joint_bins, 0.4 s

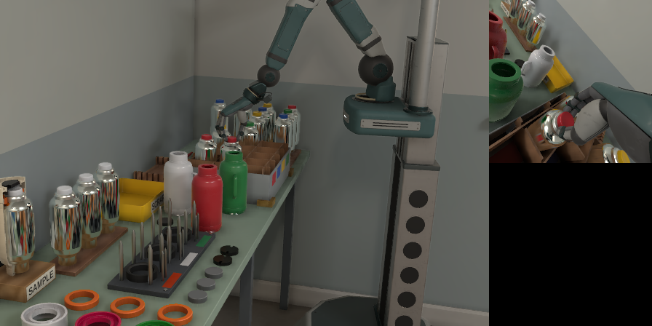R joints -10 28 131 -16 0, 524 97 190, 2 1 -100, 99 17 2, 27, tips 15 25 124, 24 66 125, 6 68 125. Torso joints 718. Base. Camera 312 2149 689, 8 -96 -27, -100 -9 4

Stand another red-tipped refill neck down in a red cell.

128 123 129 132 128 98 127 113 130 129 138 130 129 138 130 128 128 128 128
